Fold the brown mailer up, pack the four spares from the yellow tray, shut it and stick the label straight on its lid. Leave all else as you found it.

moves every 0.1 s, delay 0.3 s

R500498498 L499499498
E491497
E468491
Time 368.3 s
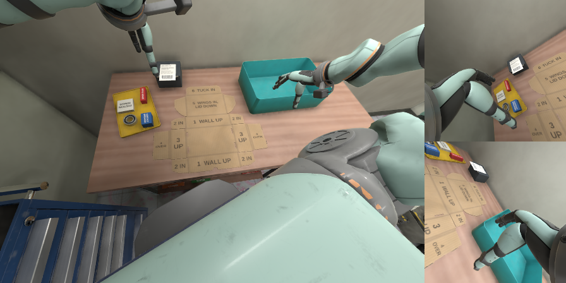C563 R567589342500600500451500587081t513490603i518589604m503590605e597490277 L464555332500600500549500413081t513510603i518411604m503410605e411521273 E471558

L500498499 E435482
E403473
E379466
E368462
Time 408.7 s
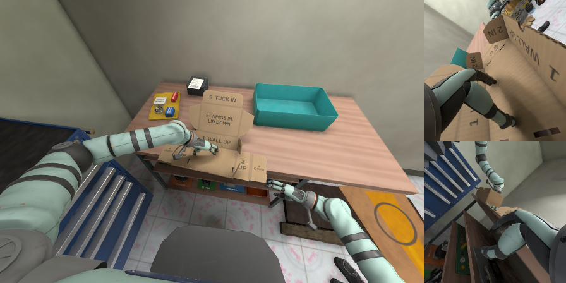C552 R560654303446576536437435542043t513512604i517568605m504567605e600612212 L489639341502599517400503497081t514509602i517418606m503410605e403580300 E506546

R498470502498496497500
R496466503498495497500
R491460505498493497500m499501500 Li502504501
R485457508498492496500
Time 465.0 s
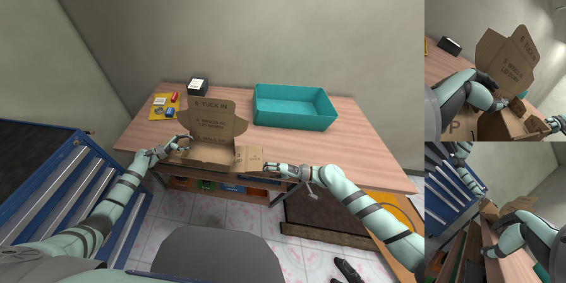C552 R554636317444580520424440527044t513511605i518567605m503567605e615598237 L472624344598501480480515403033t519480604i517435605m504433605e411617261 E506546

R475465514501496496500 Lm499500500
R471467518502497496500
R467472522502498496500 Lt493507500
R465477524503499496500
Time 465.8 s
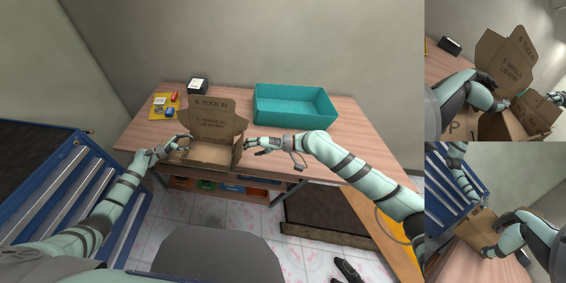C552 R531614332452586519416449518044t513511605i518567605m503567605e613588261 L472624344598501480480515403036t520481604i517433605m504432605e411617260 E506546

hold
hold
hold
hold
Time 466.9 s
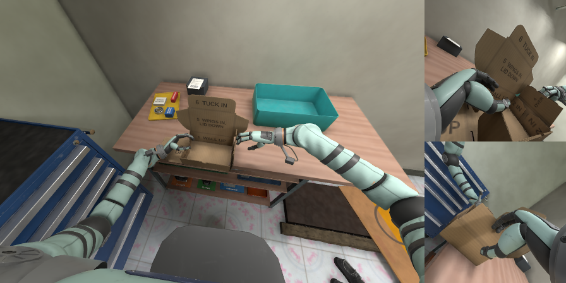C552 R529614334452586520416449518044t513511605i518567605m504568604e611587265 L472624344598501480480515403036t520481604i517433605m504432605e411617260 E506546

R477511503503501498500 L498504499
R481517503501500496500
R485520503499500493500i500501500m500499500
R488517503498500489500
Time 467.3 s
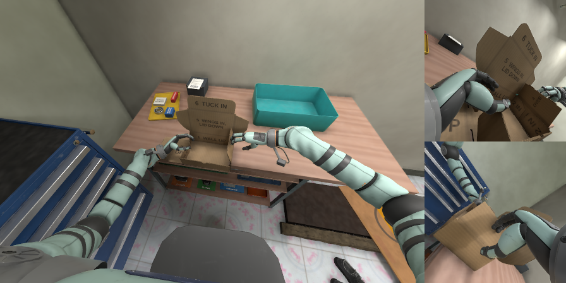C552 R520617336455585526415450517044t513511605i518567605m503569605e607589268 L472624344598501480480512403036t521482604i517433605m505433605e410617261 E506546

R490512502497500486500
R492508502498501485500
R494506502499501486500
R496506501500501488500
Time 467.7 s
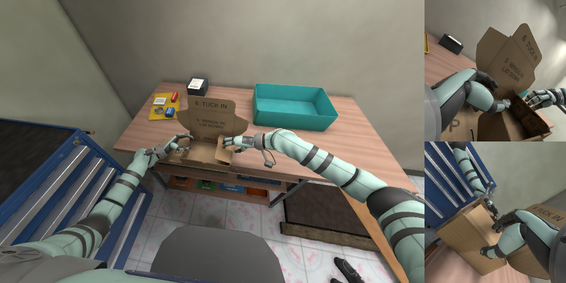C552 R516624337466591524410461518045t513511605i518568605m503568605e603587275 L472624344598501480480512403036t520482604i517433605m505433605e410617261 E506546

R497506500501501490500
R498503500501500494500
Ri500499500
hold
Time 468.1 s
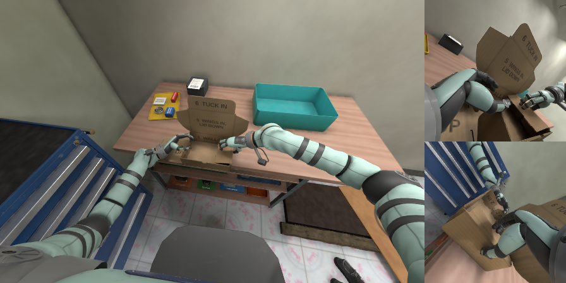C552 R514628338486596524404481520045t513511605i518568605m503568605e600583280 L472624344598501480480512403035t520481604i517433605m505433605e410617261 E506546

hold
R500505500500500498500t500505500m500495500
R500510500501500495500i501500500
R501512500502500493500t500501500m500499500
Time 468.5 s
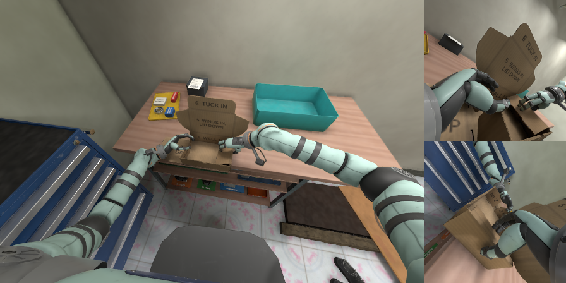C552 R514628338488596524403483520045t513511605i518568605m503568605e600582281 L472624344598501480480512403035t520481604i517433605m505433605e410617261 E506546

R502512500502501491500t500506499i500495500m500499500
R502511500502501491500t500507499i499494500m500498500
R502508500503500492500i499494500
R503505500503500493500t500505499i500494499m500496499
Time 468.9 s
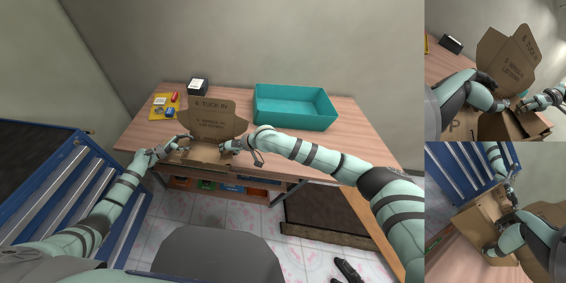C552 R515634338499596527402493520038t513515604i518567605m503565605e598583281 L472624344598501480480512403035t520481604i517433605m505433605e410617261 E506546

R503503500504500494500t500505499i500494499m500496499
R503502500504500495500t500505499i500494499
R503501500504500497500t500504500m500497500
R504500500504500498500t500504500i500495500m500497500
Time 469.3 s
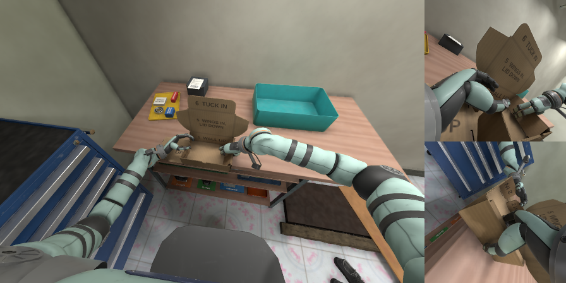C552 R517636338507595531402501520029t513521604i518562605m503562605e597583282 L473624344598501480480512403035t520481604i517433605m505433605e410617261 E506546

R504499500504500499500t500505499i500494499m500497499
R504499500504500500500t500506498i500492499m500496499
R503499500503500501500t501507498i499491498m500495499
Rt501506499
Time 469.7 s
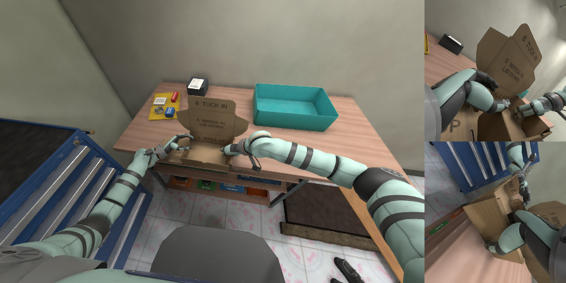C552 R518636338510592537402503520022t513526603i518560605m503559605e598584281 L473624344598501480480512403035t520481604i517433605m505433605e411617261 E506546

R502498500t501506499i499491498m500495499
Rt500506498i500491498m500495499
Rt500507498i500489498m500494499
R500499500t501509497i500488497m500493498 L500499500500500500500
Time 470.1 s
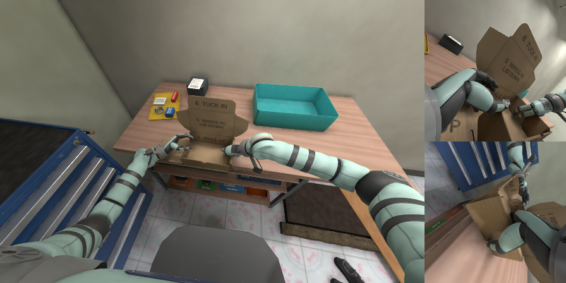C552 R519636338509591539402502520014t513530602i517558605m503557604e599585280 L473624344598501480480512403035t520481604i517433605m505433605e411617261 E506546

Rt501510497i499487497
Rt501512496m501493498 L500500499
Rt501514495i499487496
Rt501515494i500486496m501492498
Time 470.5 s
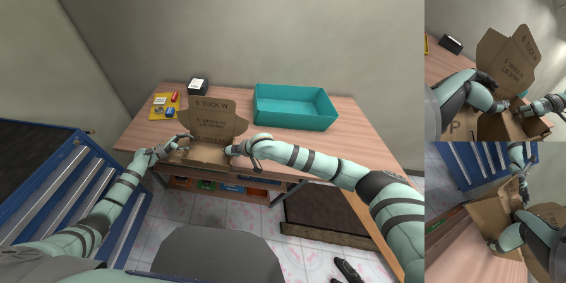C552 R519637338509591539402502520013t513530602i518556605m503555605e599585279 L473624344598501480480512403037t518483604i517433605m504433605e411617261 E506546

Rt501516493i500485495
R503498499t502517493m500491497
R504498499t502519492i499484494
R501498499500500501500t502517493i499488496m500493498
R501499499501500502500i499486495m500492497
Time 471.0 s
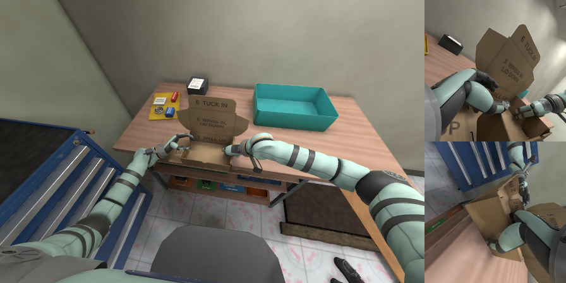C552 R520636338510591539402502520005t513533601i518551604m504551604e599585279 L473624344598501480480512403037t518483604i517433605m504433605e411617260 E506546

R501498500501500502500t502518492i499485495m500491497
R501498500500500502500t502520491i499483494m500490496
Rt503521490i499483493m500489496
Rt503522489i500482492m500488495
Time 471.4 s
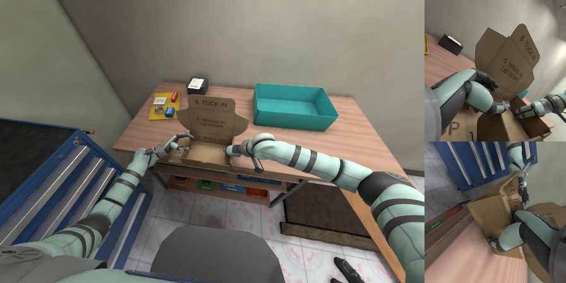C552 R520636338508591540402500520004t513535602i518551604m504552605e600585278 L473624344598501480480512403038t518483604i517433605m504433605e410617260 E506546

R500499499500500499500t504523488i500481492
R500499499500500498500t504524487i499481491m501488494
R500499500500500497500t503525486i497481491
R500499500499501497500t503523488i497482492
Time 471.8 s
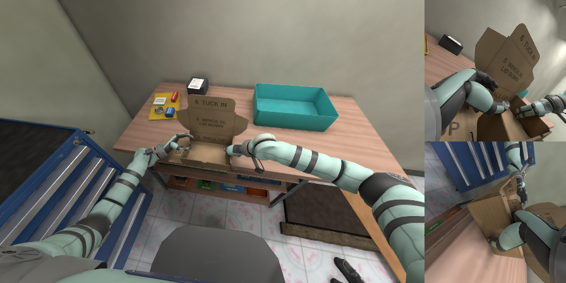C552 R520636338507591540402499519003t513535602i520550605m502551605e600585278 L473624344598501480480512403038t518483604i517433605m504433605e410617261 E506546

R500499499499500497500t502527484i494481490m501488494
R500499499499500496500t501524487i495483492m501489495
R500500499499500497500t502527484i493481491
R501500500500500498500t501525486i496482492m501490495
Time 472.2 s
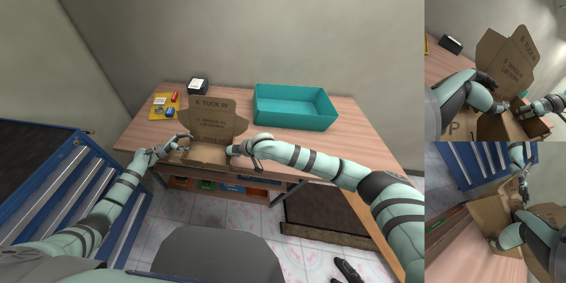C552 R520636338510591539402503520003t515534603i523549605m503550605e599585280 L473624344598501480480512403038t518483604i517433605m504433605e411617260 E506546

R501499499500500498500t502528484i495481491m501489495
R501500499t503531481i493478489m501488494
Rt503532478i493477487m501487493
Rt504532478i497476487
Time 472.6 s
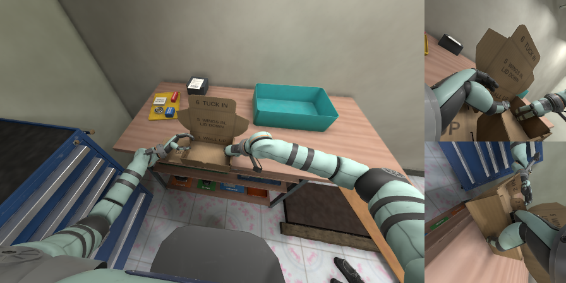C552 R520636338514591539402506520003t515534603i524549605m503550604e598584281 L473624344598501480480512403038t518483604i517433605m504433605e411617261 E506546

hold
Rm501486493
R501498500502500503500t504528483i499478489m501488494
R502497499511501513500t503522488i499483492m501490495
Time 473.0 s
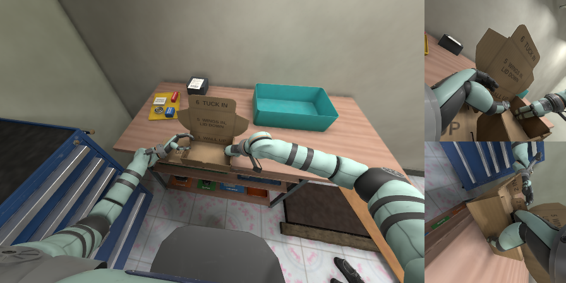C552 R520637338514591539402507519003t513534602i517550605m503550605e598584281 L473624344598501480480512403038t518483604i517433605m504433605e411617261 E506546

R503497497518501518500t502518491i499486494m500492496
R502500496518500507500t502515494i500489496m500492497
R500503498514501495500t502512495i502491497m500492497
R499504499508501495500t501511495i501492497m501493497
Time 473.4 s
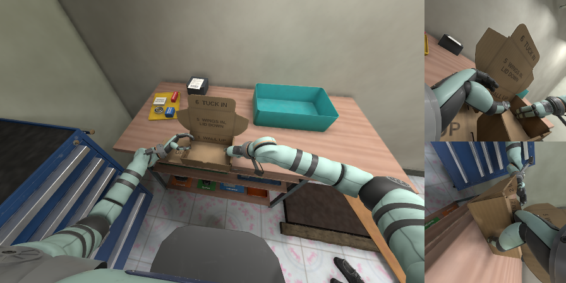C552 R520636338500584554403488520004t513534602i515550605m503551605e602590272 L473624344598501480480512403038t517484604i517433605m505433605e410617261 E506546

R500506499t500511496i500494498m500494497
Rt500510496m500495497
Rt501510496i500493497m500496498
R501505500503500499500
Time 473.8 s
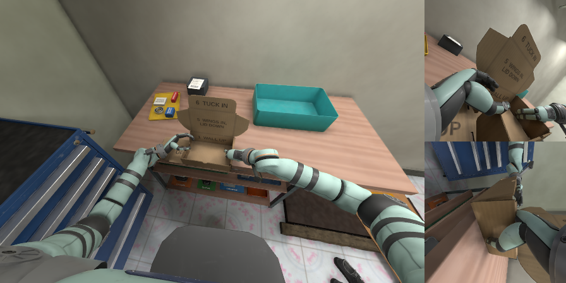C552 R520637338505580560402491520005t513532603i517549605m504550605e601595269 L473624345598501480480513403038t517484604i517433605m505433605e411617261 E506546

Rt501509497
Rt501509497i500494498
R501506499
R501507499
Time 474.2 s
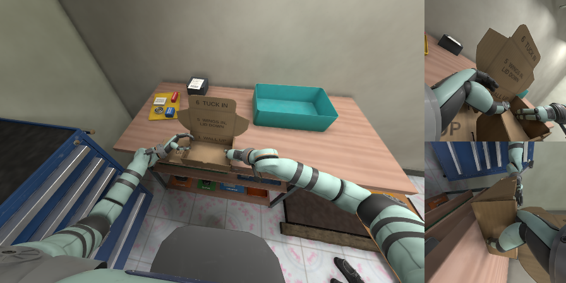C552 R520637338505580560403491520005t513532603i518549604m504550605e601595269 L473624345598501480480512403038t517484604i517433605m505433605e411617261 E506546

R501508499
hold
hold
Lt496494500i500511500m499509500
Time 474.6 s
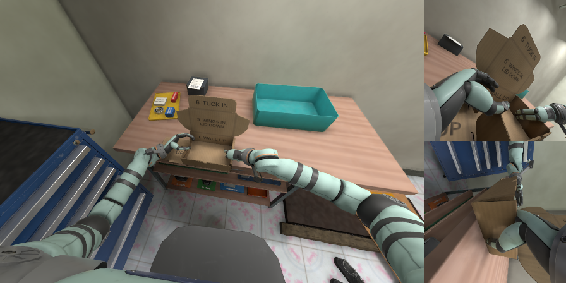C552 R520637338505580560403491520005t512532603i518549604m504550605e601596269 L473624345598501480480513403038t517484604i517433605m505433605e411617261 E506546

L500503500t497481496i500519497m499514498
L500503500t499468489i500526493m499517496
L500502500t502465483i499525490m499515495
R501507499 L500502500t498514504i500490503m499496502
Lm499491503
